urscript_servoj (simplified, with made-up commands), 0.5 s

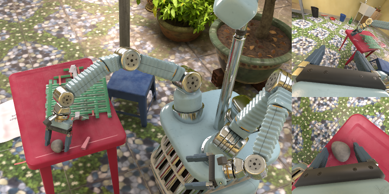R joints -5 52 5 60 -8 50 139, 727 -85 529, 31 34 -89, 76 -65 2, 80. L joints 30 -27 -19 130 53 64 77, 342 358 728, 80 -48 -36, -47 -87 13, 94. Torso joints 166. Camera 800 1007 1832, -29 -66 -69, -93 38 3
right: servoj([-0.0898, 0.9074, 0.0941, 1.0388, -0.1315, 0.8807, 2.4199])
right: rq_move(37)
left: servoj([0.5250, -0.4771, -0.3385, 2.2607, 0.9315, 1.1203, 1.3490])
left: rq_move(0)
set_torso([0.166])

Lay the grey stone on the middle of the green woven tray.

right: servoj([-0.0915, 0.9043, 0.0928, 1.0460, -0.1325, 0.8726, 2.4207])
right: rq_move(154)
